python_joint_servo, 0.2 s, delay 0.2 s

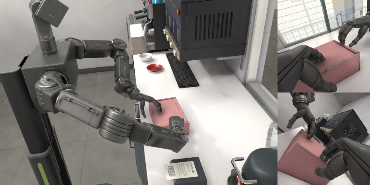R joints 85 45 -126 77 22 47 51, 537 -139 960, 13 59 -80, 17 78 60, 23, tips 13 22 104, 18 57 105, 3 57 105, -10 58 102, -23 58 92. L joints 74 34 -108 122 4 -62 123, 457 -18 964, 18 -47 -86, -97 3 -22, 62, tips 13 -3 105, 18 -76 106, 4 -78 105, -10 -85 101, -23 -78 91. Torso joints 799. Base. Camera 337 -1069 1725, 5 86 -51, 99 -11 -8
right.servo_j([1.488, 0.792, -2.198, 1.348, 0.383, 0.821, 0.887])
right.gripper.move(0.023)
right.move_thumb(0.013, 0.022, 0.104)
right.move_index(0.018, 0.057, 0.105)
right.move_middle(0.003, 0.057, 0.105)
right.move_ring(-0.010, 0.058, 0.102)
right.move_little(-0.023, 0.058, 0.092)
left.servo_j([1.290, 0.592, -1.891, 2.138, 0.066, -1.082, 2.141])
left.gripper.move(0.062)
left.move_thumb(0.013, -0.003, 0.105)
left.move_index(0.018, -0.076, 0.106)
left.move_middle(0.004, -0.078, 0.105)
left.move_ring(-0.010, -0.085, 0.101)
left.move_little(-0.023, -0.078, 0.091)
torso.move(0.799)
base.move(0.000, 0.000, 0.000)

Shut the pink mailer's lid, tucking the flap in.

right.servo_j([1.515, 0.913, -2.157, 1.465, 0.345, 0.773, 0.920])
right.gripper.move(0.017)
right.move_index(0.017, 0.056, 0.105)
right.move_middle(0.004, 0.046, 0.104)
left.servo_j([1.303, 0.590, -1.906, 2.160, 0.079, -1.094, 2.159])
left.gripper.move(0.061)
left.move_thumb(0.013, -0.002, 0.105)
left.move_index(0.018, -0.077, 0.106)
left.move_middle(0.003, -0.073, 0.105)
left.move_ring(-0.012, -0.071, 0.103)
left.move_little(-0.023, -0.079, 0.091)
torso.move(0.797)
